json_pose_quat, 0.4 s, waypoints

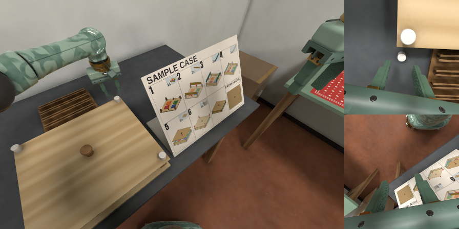R 404 -291 306, -1 -1 -100, -24 97 0, 52. L 634 257 79, 0 0 -100, -47 88 0, 42. Base. Head 0 52. Camera 161 0 517, 62 0 -79, 0 -100 0
{"right": {"position": [0.404, -0.291, 0.306], "rotation": [0.004, 0.119, -0.993, 0.003], "gripper": 0.052}, "left": {"position": [0.634, 0.257, 0.079], "rotation": [0.000, 0.243, -0.970, -0.001], "gripper": 0.042}, "base": [0.000, 0.000, 0.000], "head": [-0.001, 0.906]}

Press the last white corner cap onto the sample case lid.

{"left": {"position": [0.634, 0.256, 0.017], "rotation": [0.001, 0.246, -0.969, -0.001]}}
